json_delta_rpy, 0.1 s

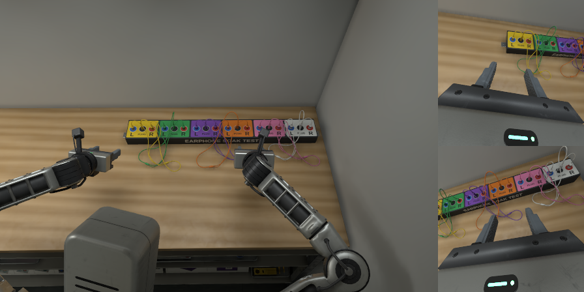R 563 -282 161, 75 1 -66, 0 -100 -1, 60. L 542 171 159, 74 -9 -66, -12 -99 0, 60. Base. Camera 15 -197 977, 57 2 -82, 4 -100 1

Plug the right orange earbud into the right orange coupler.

{"done": true}
